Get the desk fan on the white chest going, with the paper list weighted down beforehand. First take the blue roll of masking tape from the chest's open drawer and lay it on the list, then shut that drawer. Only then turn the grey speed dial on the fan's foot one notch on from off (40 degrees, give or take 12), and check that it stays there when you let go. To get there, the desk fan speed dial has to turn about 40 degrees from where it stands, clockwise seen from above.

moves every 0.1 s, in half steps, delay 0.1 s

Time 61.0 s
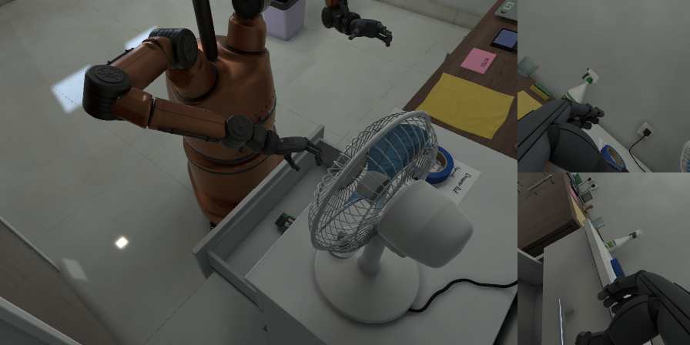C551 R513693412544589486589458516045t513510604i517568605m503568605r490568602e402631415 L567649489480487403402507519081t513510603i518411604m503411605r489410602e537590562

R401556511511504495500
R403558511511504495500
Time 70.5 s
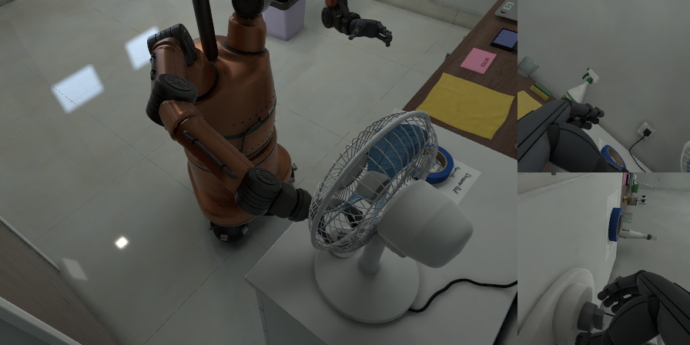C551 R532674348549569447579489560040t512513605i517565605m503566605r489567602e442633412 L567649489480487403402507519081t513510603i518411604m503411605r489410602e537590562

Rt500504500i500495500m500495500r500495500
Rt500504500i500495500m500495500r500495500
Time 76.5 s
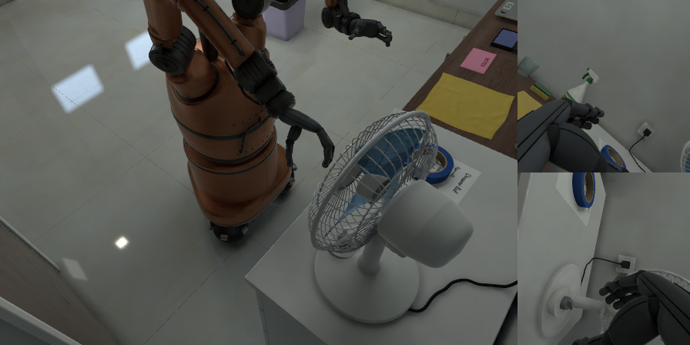C551 R516651379498569428599490487061t513502604i518576606m503575606r489576602e441579455 L567649489480487403402507519081t513510603i518411604m503411605r489410602e537590562

hold
hold
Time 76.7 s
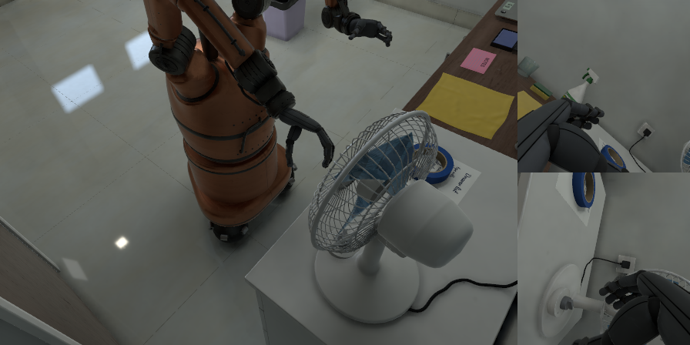C551 R516651379498569428599490487061t513502604i518576606m503575606r489576602e441579455 L567649489480487403402507519081t513510603i518411604m503411605r489410602e537590562

hold
hold
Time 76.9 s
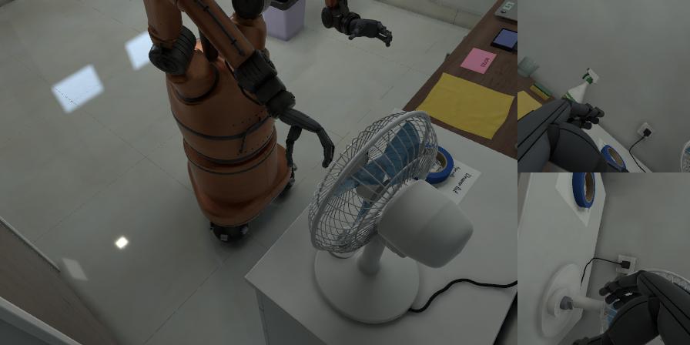C551 R516651379498569428599490487061t513502604i518576606m503575606r489576602e441579455 L567649489480487403402507519081t513510603i518411604m503411605r489410602e537590562

hold
hold
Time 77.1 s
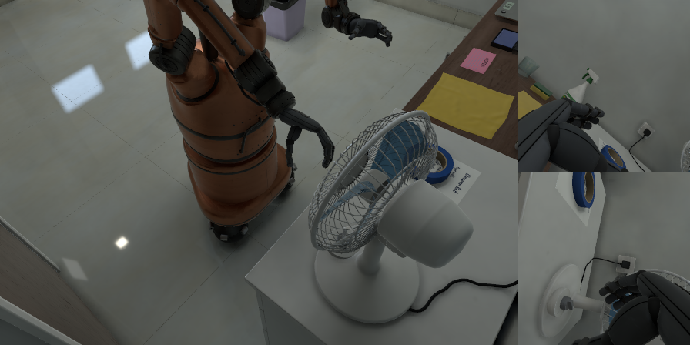C551 R516651379498569428599490487061t513502604i518576606m503575606r489576602e441579455 L567649489480487403402507519081t513510603i518411604m503411605r489410602e537590562

hold
hold
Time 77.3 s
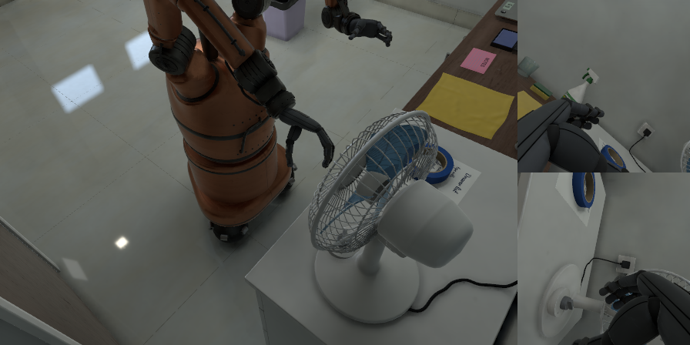C551 R516651379498569428599490487061t513502604i518576606m503575606r489576602e441579455 L567649489480487403402507519081t513510603i518411604m503411605r489410602e537590562

hold
hold
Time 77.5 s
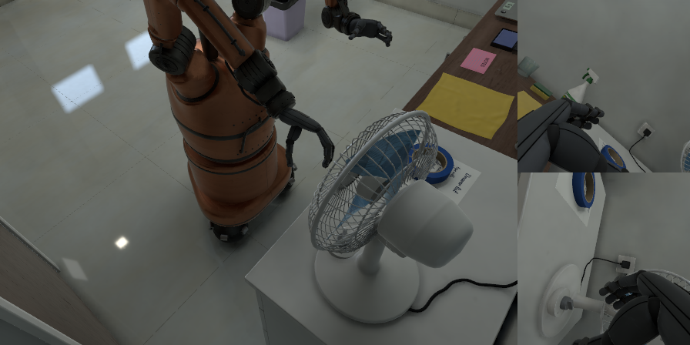C551 R516651379498569428599490487061t513502604i518576606m503575606r489576602e441579455 L567649489480487403402507519081t513510603i518411604m503411605r489410602e537590562

hold
hold
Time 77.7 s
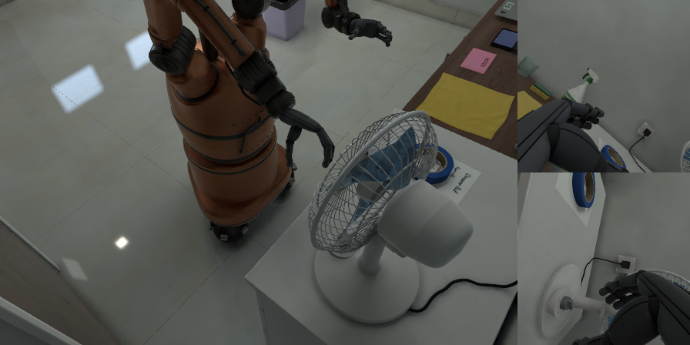C551 R516651379498569428599490487061t513502604i518576606m503575606r489576602e441579455 L567649489480487403402507519081t513510603i518411604m503411605r489410602e537590562

hold
hold
